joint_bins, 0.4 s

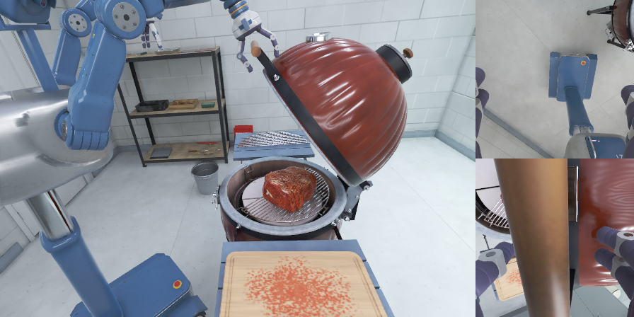R joints 157 13 59 -28 -77 40, 629 -410 1408, 29 -31 -91, 64 -65 42, 79, tips 0 -49 146, 12 48 147, -12 48 147. L joints 156 0 47 0 -108 90, 550 225 1460, 0 0 -100, 0 -100 0, 126, tips 0 75 145, 12 -74 147, -12 -74 147. Torso joints 826. Camera 8 -977 1522, 56 66 -50, 73 -67 -8

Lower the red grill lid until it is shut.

128 128 129 128 129 128 162 128 128 128 128 128 128 128 128 128 128 128 128 128 128 128 255 128 128 128 128 128 128 128 128 128 128
